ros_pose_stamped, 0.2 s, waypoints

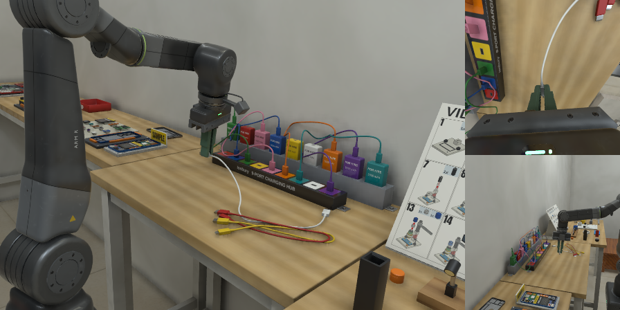R 488 83 94, 5 19 -98, -96 -26 -10, 7. Base. Camera -130 -672 385, 65 70 -29, 74 -67 4
pose: {position: {x: 0.4880, y: 0.0831, z: 0.0939}, orientation: {x: -0.792, y: 0.603, z: 0.036, w: 0.090}}
gripper: {position: 0.0067}
base: {forward: 0.0000, left: 0.0000, turn_left: 0.000}

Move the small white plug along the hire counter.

pose: {position: {x: 0.4974, y: 0.1220, z: 0.0782}, orientation: {x: -0.786, y: 0.604, z: 0.002, w: 0.132}}
gripper: {position: 0.0000}
base: {forward: -0.0002, left: 0.0000, turn_left: 0.000}
